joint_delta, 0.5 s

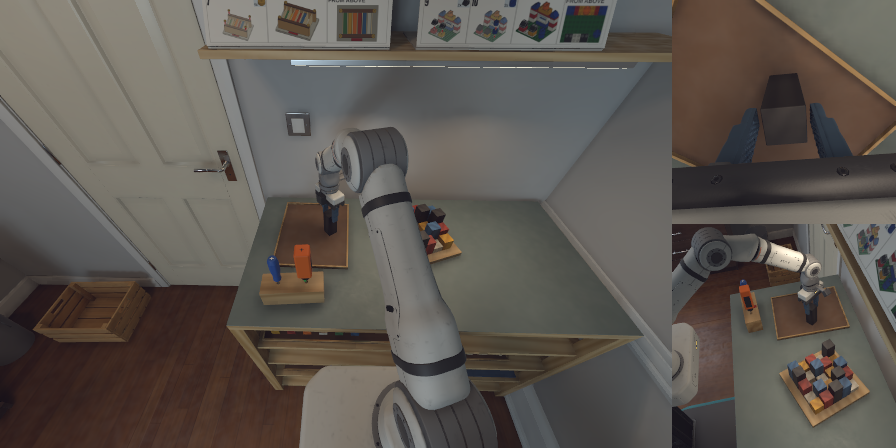R joints -16 50 78 0 52 69, 682 180 99, 0 0 -100, -80 -60 0, 47. Torso joints 583. Base. Camera 4 151 755, 69 1 -72, 1 -100 0

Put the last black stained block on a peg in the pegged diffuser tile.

R500495500500504500481 B500500500
